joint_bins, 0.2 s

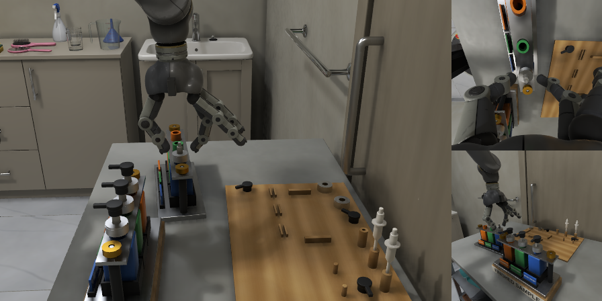R joints -60 27 -27 113 5 48 -4, 461 299 149, 4 1 -100, 97 24 4, 41, tips 0 -33 176, 30 124 157, 0 31 178, -30 124 157. Torso joints 832. Camera 748 -539 537, -20 89 -42, 98 22 0

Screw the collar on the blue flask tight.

142 124 144 128 119 127 79 57 128 130 128 128 127 129 128 126 127 128 128 129 128
